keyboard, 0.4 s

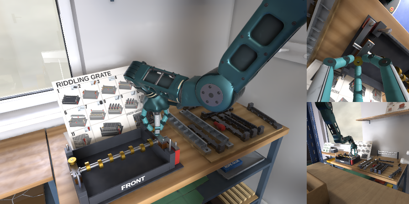R 4 452 644, 0 100 0, -81 0 -58, 24, tips 0 -20 152, 18 10 152, -17 10 151. Base. Camera 562, -1 46 89, 100 1 0

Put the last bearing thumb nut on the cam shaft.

> d1 q46 index 1 1 0
